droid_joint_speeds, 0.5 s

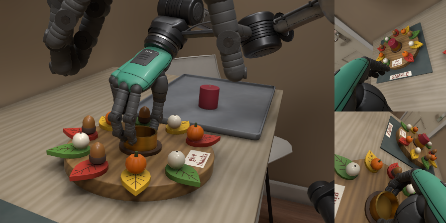R joints 57 38 -58 109 60 -65 2, 484 -21 57, 2 2 -100, 55 83 3, 49, tips 15 13 124, 24 76 125, 7 77 125, -10 43 56, -22 41 51. L joints 58 78 -29 132 71 -87 47, 440 269 232, 0 0 -100, -100 0 0, 96, tips 15 12 123, 21 -106 124, 4 -106 125, -13 -107 122, -28 -104 102. Torso joints 235. Base. Camera 416 530 282, 4 -95 -32, -100 -7 6

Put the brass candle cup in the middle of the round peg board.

[-0.02, 0.00, -0.01, -0.01, -0.01, 0.02, -0.01, 0.64, 0.003, 0.001, -0.001, 0.000, 0.000, 0.000, 0.001, 0.001, 0.002, 0.000, 0.000, 0.000, 0.000, 0.000, 0.000, 0.00, 0.00, 0.00, 0.00, 0.00, 0.00, 0.00, 0.00, 0.000, 0.000, 0.000, 0.000, 0.000, 0.000, 0.000, 0.000, 0.000, 0.000, 0.000, 0.000, 0.000, 0.000, 0.000, 0.000, 0.000, 0.000, 0.000]
